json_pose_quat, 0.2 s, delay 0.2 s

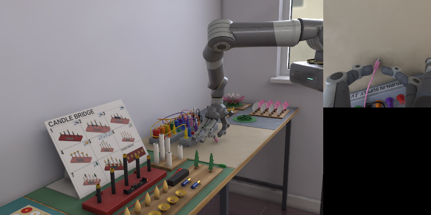R 378 -371 27, 2 3 -100, 87 49 3, 19, tips 0 -22 158, 30 124 157, 0 20 160, -30 123 158. Base. Camera 798 1182 570, -9 -97 -23, -99 10 -4
{"arm": {"position": [0.378, -0.371, 0.027], "rotation": [0.003, 0.506, 0.863, 0.017], "gripper": 0.019, "thumb": [0.000, -0.022, 0.158], "index": [0.030, 0.124, 0.157], "middle": [0.000, 0.020, 0.160], "ring": [-0.030, 0.123, 0.158]}, "base": [0.000, 0.000, 0.000]}

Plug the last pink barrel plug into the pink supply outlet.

{"arm": {"position": [0.380, -0.372, 0.020], "rotation": [0.004, 0.494, 0.869, 0.016], "gripper": 0.013, "thumb": [0.000, -0.017, 0.158], "middle": [0.000, 0.015, 0.160], "ring": [-0.030, 0.126, 0.156]}}
